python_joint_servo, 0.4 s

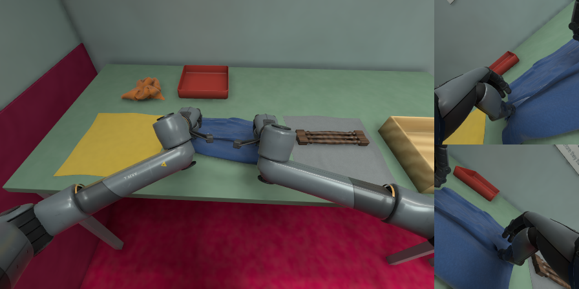R joints 35 53 -59 117 2 -72 83, 597 -136 44, 31 -3 -95, 95 -10 31, 26, tips 17 26 123, 25 68 124, 6 68 124, -15 68 121. L joints 33 39 -51 108 4 -65 64, 627 75 45, 30 -4 -95, -95 9 -30, 26, tips 17 -25 123, 25 -68 125, 6 -68 124, -14 -68 121. Torso joints 584. Base. Head 0 49. Camera 128 0 537, 66 0 -75, 0 -100 0
right.servo_j([0.614, 0.922, -1.034, 2.038, 0.029, -1.260, 1.444])
right.gripper.move(0.026)
right.move_thumb(0.017, 0.026, 0.123)
right.move_index(0.025, 0.068, 0.124)
right.move_middle(0.006, 0.068, 0.124)
right.move_ring(-0.015, 0.068, 0.121)
left.servo_j([0.582, 0.687, -0.897, 1.888, 0.063, -1.130, 1.122])
left.gripper.move(0.026)
left.move_thumb(0.017, -0.025, 0.123)
left.move_index(0.025, -0.068, 0.125)
left.move_middle(0.006, -0.068, 0.124)
left.move_ring(-0.014, -0.068, 0.121)
torso.move(0.584)
base.move(0.000, 0.000, 0.000)
head.move(0.002, 0.849)

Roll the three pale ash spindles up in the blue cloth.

right.servo_j([0.628, 0.914, -1.037, 2.009, 0.037, -1.243, 1.441])
right.move_index(0.026, 0.068, 0.124)
left.servo_j([0.602, 0.674, -0.895, 1.853, 0.074, -1.115, 1.114])
left.move_thumb(0.017, -0.026, 0.123)
left.move_index(0.026, -0.068, 0.125)
left.move_ring(-0.015, -0.068, 0.121)
head.move(0.003, 0.848)
